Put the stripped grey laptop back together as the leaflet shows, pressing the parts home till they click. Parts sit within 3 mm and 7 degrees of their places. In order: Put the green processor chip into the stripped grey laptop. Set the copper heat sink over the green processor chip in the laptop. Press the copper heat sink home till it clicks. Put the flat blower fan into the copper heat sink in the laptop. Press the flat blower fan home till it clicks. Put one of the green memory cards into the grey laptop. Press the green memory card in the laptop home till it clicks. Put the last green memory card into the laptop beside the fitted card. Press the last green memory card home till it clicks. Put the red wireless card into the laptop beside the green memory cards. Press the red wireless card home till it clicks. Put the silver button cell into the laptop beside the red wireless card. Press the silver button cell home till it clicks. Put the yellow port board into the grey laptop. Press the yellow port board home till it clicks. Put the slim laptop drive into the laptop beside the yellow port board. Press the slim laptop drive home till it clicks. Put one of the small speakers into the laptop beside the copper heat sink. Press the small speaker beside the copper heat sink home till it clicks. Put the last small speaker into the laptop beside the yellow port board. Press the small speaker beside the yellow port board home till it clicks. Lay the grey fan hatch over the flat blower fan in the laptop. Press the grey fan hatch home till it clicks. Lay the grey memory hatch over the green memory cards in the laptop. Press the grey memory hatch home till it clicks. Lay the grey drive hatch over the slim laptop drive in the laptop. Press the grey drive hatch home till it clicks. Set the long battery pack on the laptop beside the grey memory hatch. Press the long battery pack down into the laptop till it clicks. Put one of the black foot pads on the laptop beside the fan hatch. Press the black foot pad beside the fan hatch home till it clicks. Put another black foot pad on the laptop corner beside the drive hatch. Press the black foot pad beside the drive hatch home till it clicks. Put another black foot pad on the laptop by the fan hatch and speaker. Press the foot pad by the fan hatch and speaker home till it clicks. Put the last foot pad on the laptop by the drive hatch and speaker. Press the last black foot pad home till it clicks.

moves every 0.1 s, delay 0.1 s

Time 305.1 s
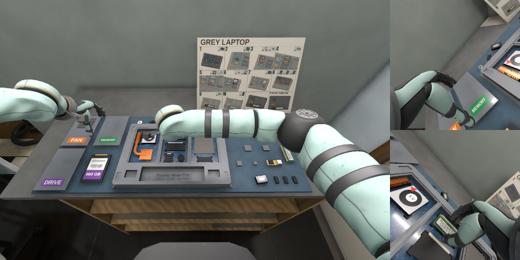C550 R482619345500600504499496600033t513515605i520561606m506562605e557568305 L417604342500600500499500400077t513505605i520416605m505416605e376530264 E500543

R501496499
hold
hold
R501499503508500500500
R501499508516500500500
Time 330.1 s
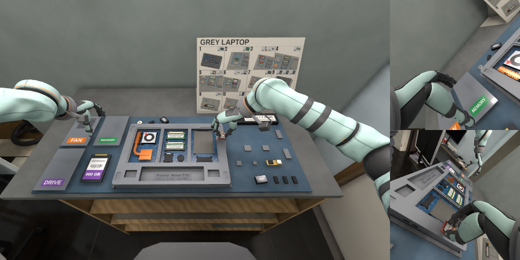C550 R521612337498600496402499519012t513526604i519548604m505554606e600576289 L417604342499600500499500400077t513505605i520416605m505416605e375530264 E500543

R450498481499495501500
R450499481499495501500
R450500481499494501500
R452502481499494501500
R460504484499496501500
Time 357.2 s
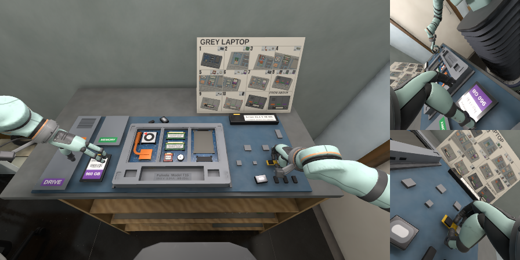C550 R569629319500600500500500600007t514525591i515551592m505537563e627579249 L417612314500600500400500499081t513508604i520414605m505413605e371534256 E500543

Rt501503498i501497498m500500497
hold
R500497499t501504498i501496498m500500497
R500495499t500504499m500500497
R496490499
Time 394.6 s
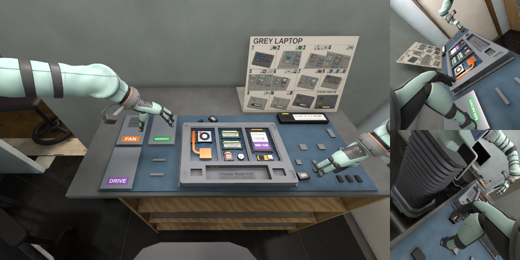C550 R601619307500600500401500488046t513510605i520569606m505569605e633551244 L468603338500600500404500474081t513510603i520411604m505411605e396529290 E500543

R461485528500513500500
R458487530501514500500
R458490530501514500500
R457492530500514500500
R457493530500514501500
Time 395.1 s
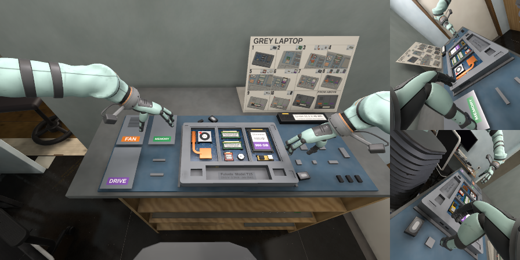C550 R579612324501600499401501515046t513510605i520569606m505569605e629559259 L468603338500600500404500473081t513510603i520411604m505411605e396529289 E500543

R457494531501514501500e484509531
R457495531501514500500
R457496530501515500500
R457498530501515500500
R457499531501514500500
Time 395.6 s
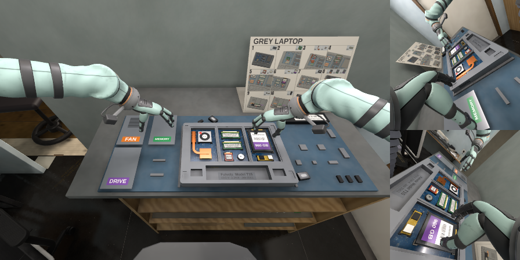C550 R558610340500600499408501538046t513510605i520569606m505569605e621562273 L468603338500600500404500474081t513510603i520411604m505411605e396529289 E500543

R457500531501514500500
R458502531501514500500
R458504531501514500500
R458508530501514500500
R460512528502514500500
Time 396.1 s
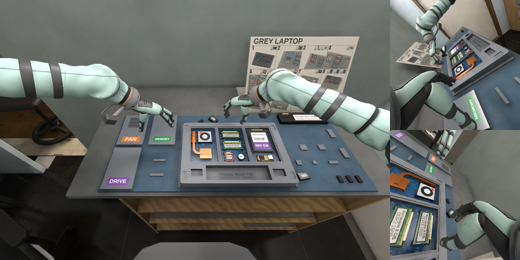C550 R534611357500600499421501561046t513510605i520569606m505569605e603566291 L468603338500600500404500473081t513510603i520411604m505411605e396529289 E500543

R468515522502511500500
R478517516501508500500
R488514509501505500500
R496511503
R500507500
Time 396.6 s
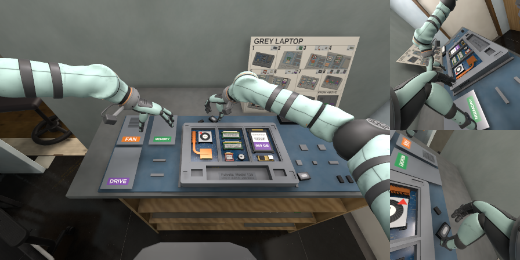C550 R519619369500600500433500574046t513510605i520569606m505569605e586570299 L468603338500600500404500473081t513510603i520411604m505411605e397528289 E500543

R501503498
R501501498
hold
hold
hold
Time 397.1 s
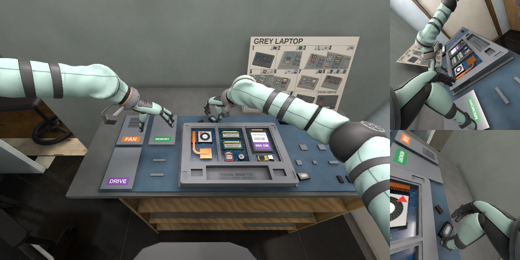C550 R519622369500600500433500575046t513510605i520569606m505569605e585571299 L468603338500600500404500474081t513510603i520411604m505411605e396529289 E500543

hold
hold
R501499498
hold
R501498499
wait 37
R500501499500501500500
R501504500
R501506500
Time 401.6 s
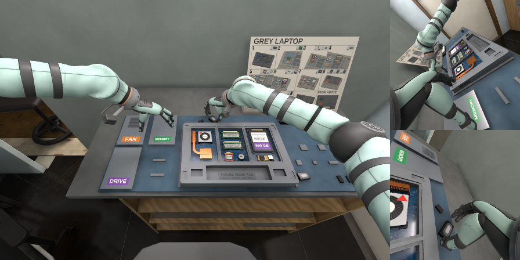C550 R519623369500600500434500575046t513510605i520569606m505569605e585572299 L468603338500600500404500474081t513510603i520411604m505411605e396529289 E500543

R500506499
R500504499
R500502499
hold
hold
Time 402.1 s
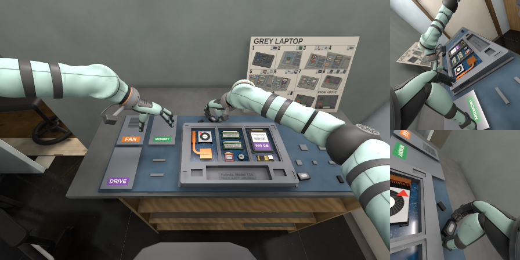C550 R519626369500600500434500575046t513510605i520569606m505569605e584573298 L468603338500600500404500474081t513510603i520411604m505411605e396529289 E500543

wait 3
Rt500504500i500497500m500496500
Rt500505500i500496500m500495500
Ri500495500m500495500
Rt500504500i500495500m500495500
Rt500505500i500494500m500495500
Ri500494500m500495500
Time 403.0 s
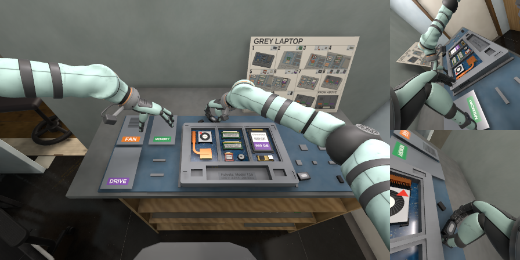C550 R519626369500600500434500575034t513515605i520562606m505562606e584573298 L468603338500600500404500474081t513510603i520411604m505411605e396529289 E500543

Rt500499500i500494500m500500499
Rt500504499i500498499m500498499
Rt500509498i500497499m500496499
Rt501513498i499497499m500495499
R501498498t501511498i499496499
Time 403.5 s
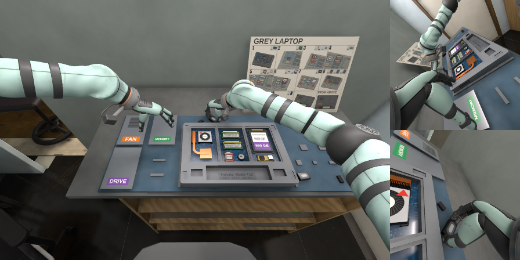C550 R519626369500600500434500575032t513516604i520561606m505561605e584573298 L468603338500600500404500474081t513510603i520411604m505411605e396529289 E500543

R500495498i499495499
R500490498
R500482496500499499500m500495498
R498475490500497499500
R494472479500492499500
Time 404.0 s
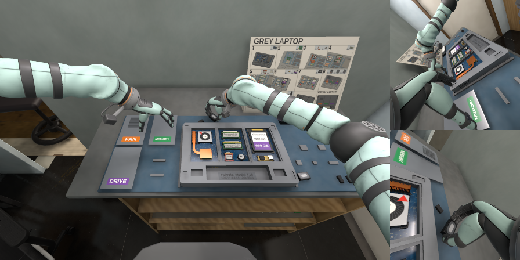C550 R519620368501600500433500574032t513516604i520561605m505561605e585571298 L468603338500600500404500474081t513510603i520411604m505411605e396529289 E500543

R491472468500488499500
R489476460500485498500
R488482456500483498500
R488488455500483498500
R488492455501483498500
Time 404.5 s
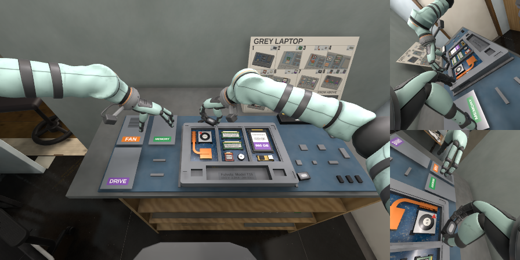C550 R513609349504600502416502555032t513516604i520561605m505561605e593565297 L468603338500600500404500474081t513510603i520411604m505411605e396529289 E500543

R488494455501483498500
R488497455500483498500
R487499455500483498500
R487502455501482498500
R487505455501482499500
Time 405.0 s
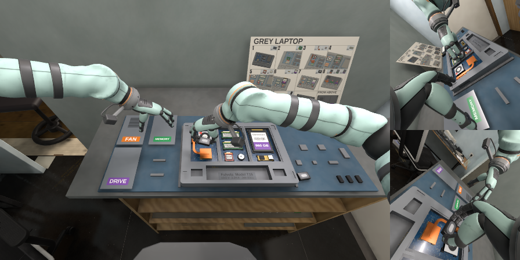C550 R507607325507600507403505525032t513516604i520561605m505561605e596564295 L468603338500600500404500474081t513510603i520411604m505411605e396529289 E500543

R488508457501484499500
R491511465501487499500
R493512475500490499500
R496510485500494500500
R499507493
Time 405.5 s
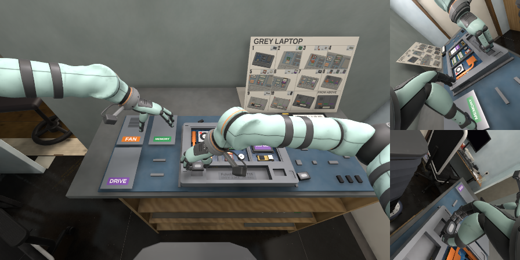C550 R501613307507599511400507501032t513516604i520561605m505561605e594569295 L468603338500600500404500474081t513510603i520411604m505411605e396529289 E500543

R500505497
R500503498
hold
hold
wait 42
R500499499500499500500
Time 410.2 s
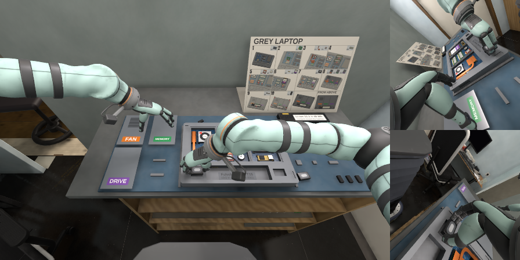C550 R501615306506599511400506500032t513516604i520561605m505561605e594571295 L468603338500600500404500474081t513510603i520411604m505411605e396529289 E500543

R500501499
R500503499501499500500
R501503499
R501502499
R500501499
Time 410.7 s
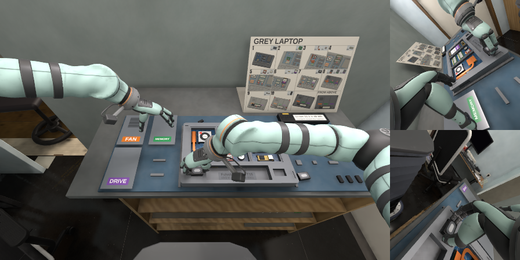C550 R501617306506599512400506499032t513516604i520561605m505561605e594572294 L468603338500600500404500474081t513510603i520411604m505411605e396529289 E500543

R499500498
R499499497499500500500
R498499497498500501500
R499499499496500502500
R501500500494500504500
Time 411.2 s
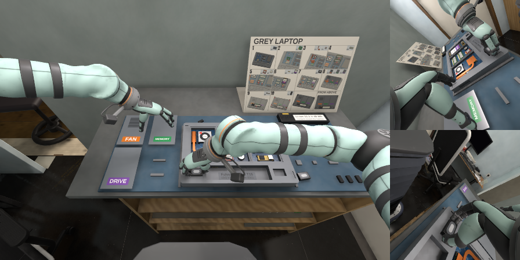C550 R501618306504600508400505498032t513516604i520560605m505560605e594573294 L468603338500600500404500474081t513510603i520411604m505411605e396529289 E500543

R501500500494500504500
R501499500495500503500
hold
R501498500
hold
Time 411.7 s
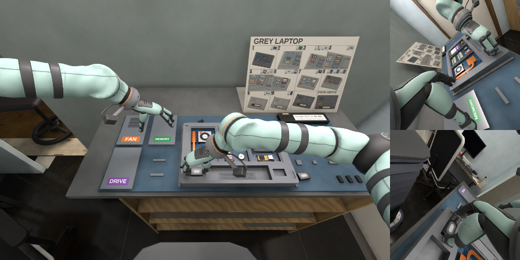C550 R501618306500600501400500498032t513516604i520560605m505560605e595574293 L468603338500600500404500474081t513510603i520411604m505411605e396529289 E500543

R501498499
hold
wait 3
Rt501509498i500496499
R500500499t500504500i500498500m500498500
Rt500499500i500501500m500501500
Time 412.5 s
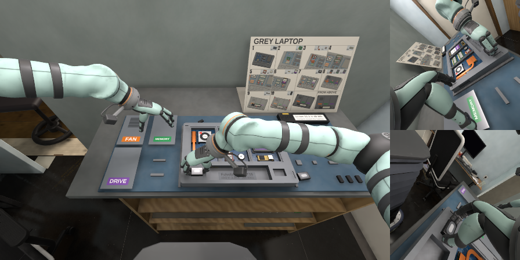C550 R501618306500600501400500498032t513516604i520560605m505560605e596574293 L468603338500600500404500474081t513510603i520411604m505411605e396529289 E500543

Rt500499500
R501496499t500499500i500502500m500502500
R501494499t500498500i500503500m500502500
R500492499499500500500t500498500m500503500
R500492499i500503500
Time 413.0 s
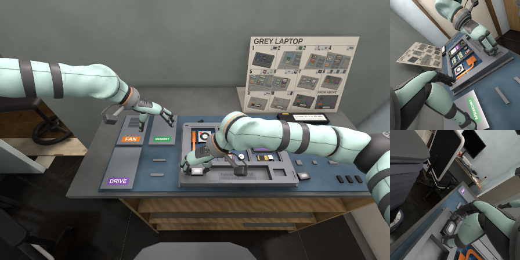C550 R501617306500600501400500498036t513514605i520563605m505562605e596573293 L468603338500600500404500474081t513510603i520411604m505411605e396529289 E500543

R500494499
Rm500501500
hold
hold
hold
Rt500501500
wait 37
R494499500500500503500
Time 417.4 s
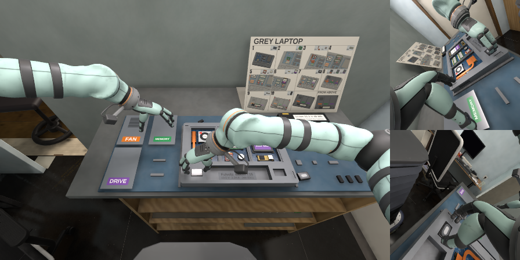C550 R501615306500600500400500498040t513513605i520566605m505565605e595572294 L468603338500600500404500474081t513510603i520411604m505411605e396529289 E500543

R488500500500500506500
R486500500500500508500
R487499501500500508500
R492501500500500505500
R497504499
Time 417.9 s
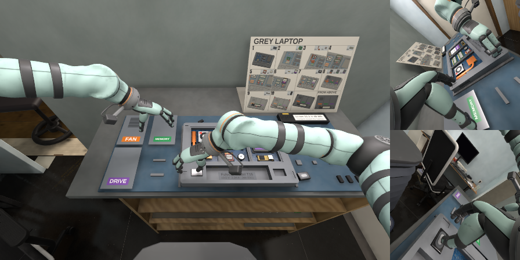C550 R495616307490599500401490498040t513513605i520566605m505565605e594577293 L468603338500600500404500474081t513510603i520411604m505411605e396529289 E500543

R500508499
R501511499
R501514499 L500499499
R500516499t500499501
R500516500
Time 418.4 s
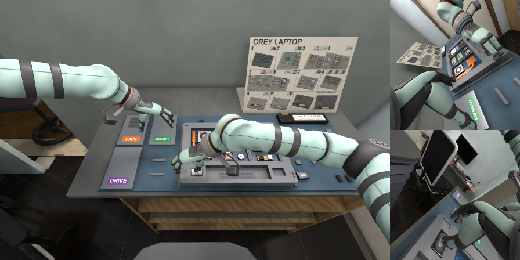C550 R494618308489599500401489498039t512514604i520566605m505565605e592579293 L468603339500600500404500474081t513510603i520411604m505411605e396529290 E500543

hold
R500508500t502497502
R500501500
R499495500
R500490498t500496501
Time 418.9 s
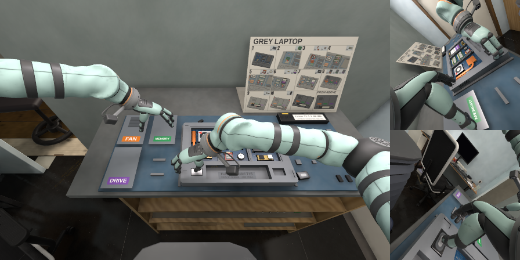C550 R494617307490600499400490498038t513515605i520566605m505565605e592578293 L468603339500600500404500474081t513510603i520411604m505411605e397529290 E500543

R501490497t499498500
Rt499501499
hold
hold
hold
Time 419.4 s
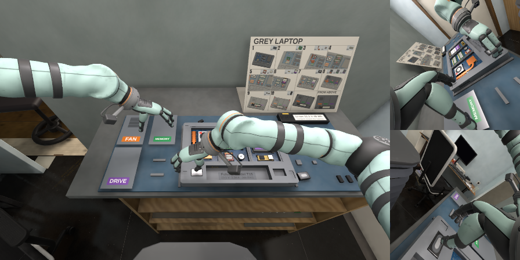C550 R494615307488599500401488498040t513513605i520566605m505565605e593577293 L468603338500600500404500473081t513510603i520411604m505411605e396529289 E500543

hold
R500499499
R500499499
hold
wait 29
R502495499500499500500t500503500i500497500m500498500
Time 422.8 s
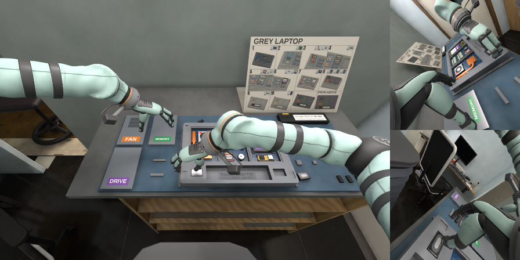C550 R494615307488599499401488498040t513513604i520566605m505565605e593577293 L468603338500600500404500474081t513510603i520411604m505411605e396529289 E500543

R506491499500497500500i500498500m500499500
R515489499501492499500t500508499i500496499m500497499
R525488499501487499500t500501500i500499500m500500501
R535488499500482499500t500504500i500497500m500498500
R544491499500477498500t500498501i500500501m500500501
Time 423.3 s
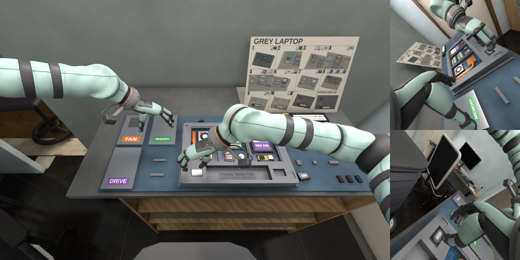C550 R501611307489599499402489486032t513518604i520562605m505563605e598573292 L468603338500600500404500474081t513510603i520411604m505411605e396529289 E500543

R550493500500474498500
R553495500500472498500t500498500i500501500
R553496499500471498500
R553498499501471498500
R554499499501472497500
